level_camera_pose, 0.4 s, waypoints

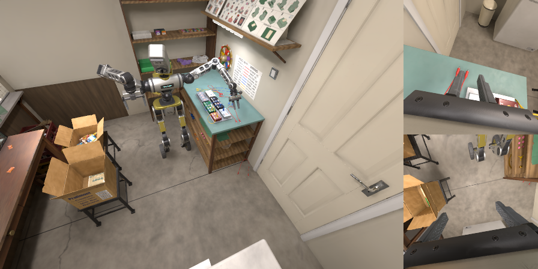R -451 689 907, 0 100 0, 92 0 38, 110. L 359 928 1214, 25 78 -57, -91 -1 -41, 32. Base. Camera 1882, 2 73 68, 100 -2 0
R387672477500600500592500538110 L590732554525578443409499459032 B500500500

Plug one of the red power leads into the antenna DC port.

L594748547507566425400500491032
